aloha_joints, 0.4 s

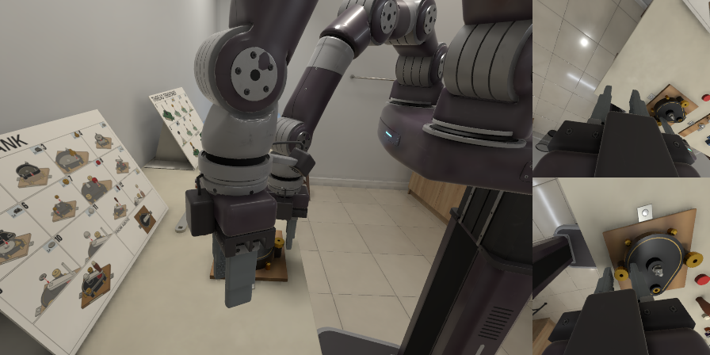R joints -54 59 25 63 0 32 -49, 339 194 49, 0 0 -100, 98 22 0, 32. L joints 40 28 32 94 -1 25 0, 355 436 157, 1 1 -100, 64 -77 0, 34. Torso joints 847. Base. Camera 273 661 387, 20 -90 -38, -97 -24 7
[0.694, 0.489, 0.557, 1.639, -0.009, 0.445, 0.008, 0.37, -0.940, 1.028, 0.444, 1.105, 0.002, 0.561, -0.851, 0.34, 0.847, 0.000, 0.000, 0.000]

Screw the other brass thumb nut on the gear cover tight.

[0.694, 0.489, 0.557, 1.639, -0.009, 0.445, 0.008, 0.37, -0.940, 1.025, 0.448, 1.107, 0.002, 0.556, -1.708, 0.34, 0.847, 0.000, 0.000, 0.000]
